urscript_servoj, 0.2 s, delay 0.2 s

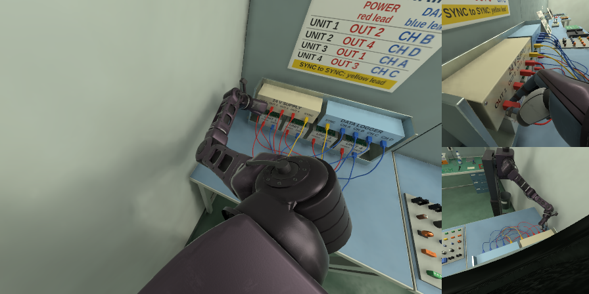R joints 46 5 66 75 -87 -64 121, 379 -609 1032, 24 -71 -66, -95 -32 -1, 1, tips 11 30 103, 13 49 106, 6 38 52, -9 36 47, -18 35 43. Torso joints 815. Base. Head -45 55. Camera 103 -55 1525, 40 -40 -82, -71 -71 0
servoj([0.8106, 0.0817, 1.1488, 1.3064, -1.5244, -1.1104, 2.1131])
rq_move(253)
set_thumb([0.011, 0.030, 0.103])
set_index([0.013, 0.049, 0.106])
set_middle([0.006, 0.038, 0.052])
set_ring([-0.009, 0.036, 0.047])
set_little([-0.018, 0.035, 0.043])
set_torso([0.815])
set_base([0.000, 0.000, 0.0000])
set_head([-0.7841, 0.9612])

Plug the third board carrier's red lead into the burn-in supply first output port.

servoj([0.7989, -0.0017, 1.1443, 1.4539, -1.5092, -1.1204, 2.0291])
rq_move(168)
set_thumb([0.013, 0.011, 0.104])
set_index([0.013, 0.068, 0.105])
set_middle([0.005, 0.037, 0.062])
set_ring([-0.008, 0.035, 0.052])
set_little([-0.017, 0.033, 0.048])
set_head([-0.7825, 0.9607])
